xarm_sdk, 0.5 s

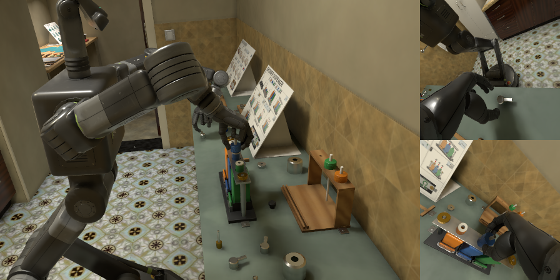R 439 -49 1004, 1 0 -100, 100 0 1, 26, tips 15 26 124, 24 67 125, 6 68 125, -10 43 56, -22 42 51. L 362 410 878, 0 0 -100, 82 57 0, 46, tips 15 -17 124, 24 -77 126, 6 -77 125, -10 -40 66, -21 -39 60. Base. Camera 315 -964 1470, 5 90 -43, 99 -8 -7
right.set_servo_cartesian([439.3, -48.8, 1004.1, 179.4, 0.0, 89.7])
right.set_gripper_position(232)
right.move_thumb(14.5, 26.1, 124.0)
right.move_index(23.5, 67.1, 125.2)
right.move_middle(5.7, 67.7, 125.1)
right.move_ring(-10.4, 43.0, 55.6)
right.move_little(-21.8, 41.5, 50.9)
left.set_servo_cartesian([361.8, 409.6, 877.6, -180.0, 0.0, 124.7])
left.set_gripper_position(406)
left.move_thumb(15.2, -16.6, 124.4)
left.move_index(23.5, -77.3, 125.7)
left.move_middle(6.5, -77.4, 125.4)
left.move_ring(-10.1, -40.1, 65.8)
left.move_little(-21.2, -39.3, 59.7)
base.move(0.0, 0.0, 0.0)

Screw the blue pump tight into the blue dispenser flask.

right.set_servo_cartesian([439.3, -49.3, 996.9, 179.3, -0.1, 89.7])
right.set_gripper_position(99)
right.move_thumb(15.0, 37.5, 122.0)
right.move_index(23.0, 62.8, 124.2)
right.move_middle(5.5, 61.6, 123.1)
right.move_ring(-10.1, 42.5, 55.7)
right.move_little(-21.2, 41.0, 51.5)
left.set_servo_cartesian([361.6, 409.6, 877.8, -180.0, 0.0, 124.7])
left.set_gripper_position(411)
left.move_thumb(15.3, -15.8, 124.6)
left.move_middle(6.5, -77.2, 125.4)
left.move_ring(-10.2, -40.5, 65.8)
left.move_little(-21.6, -39.4, 59.1)
